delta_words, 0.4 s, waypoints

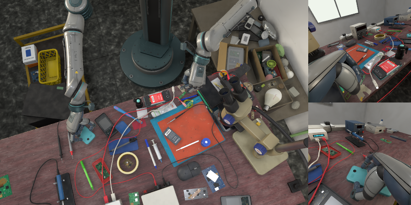R -309 1006 161, 36 87 -34, -66 -2 -75, 21, tips 16 20 107, 17 78 106, 7 32 69, -8 28 65, -17 31 57. L 104 948 357, -43 90 -11, -9 8 99, 0, tips 22 -45 80, 18 -50 119, 6 -36 87, -9 -32 78, -20 -32 71. Camera 1011, -2 96 29, 100 2 0

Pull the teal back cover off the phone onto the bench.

R right 0 open 6t499494502i500505507m500500500r499500500l500500501 L right 0t500500500i500500500m500500500r500500500l500500500
